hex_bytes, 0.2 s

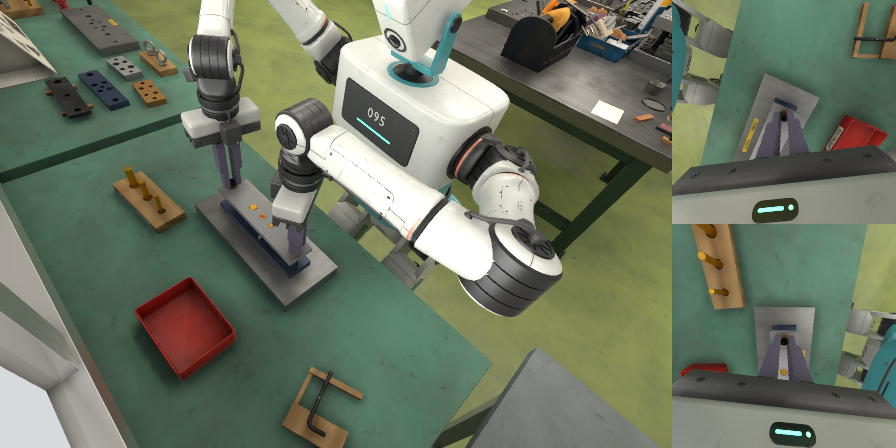R -159 537 554, 0 100 0, 81 0 58, 13. L -8 536 395, 0 100 0, -25 0 -97, 13. Base. Camera 647, 9 76 64, 99 -12 0

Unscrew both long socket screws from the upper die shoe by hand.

8008008007FE80680FFF07FB7FF806800800800FFF800800800
